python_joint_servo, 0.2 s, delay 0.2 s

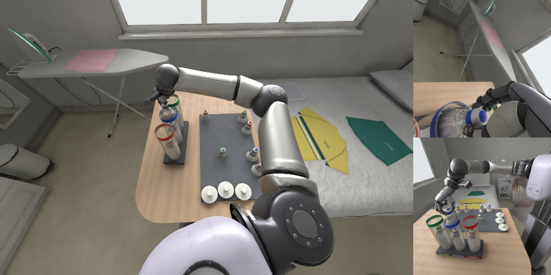R joints 94 32 92 92 67 68 -132, 584 -11 314, 0 0 -100, 96 27 0, 21, tips 12 20 105, 20 53 106, 5 55 105, -9 34 54. Torso joints 835. Base. Head -21 57. Camera 116 -26 734, 50 -19 -84, -36 -93 0
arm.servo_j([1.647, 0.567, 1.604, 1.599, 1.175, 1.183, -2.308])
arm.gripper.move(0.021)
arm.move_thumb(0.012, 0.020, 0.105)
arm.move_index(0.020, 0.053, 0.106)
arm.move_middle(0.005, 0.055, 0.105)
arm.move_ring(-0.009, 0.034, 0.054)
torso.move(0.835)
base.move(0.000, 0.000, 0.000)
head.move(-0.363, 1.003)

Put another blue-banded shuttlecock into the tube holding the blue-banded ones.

arm.servo_j([1.569, 0.570, 1.570, 1.607, 1.100, 1.118, -2.270])
arm.gripper.move(0.006)
arm.move_thumb(0.013, 0.024, 0.104)
arm.move_index(0.019, 0.050, 0.105)
arm.move_middle(0.005, 0.053, 0.105)
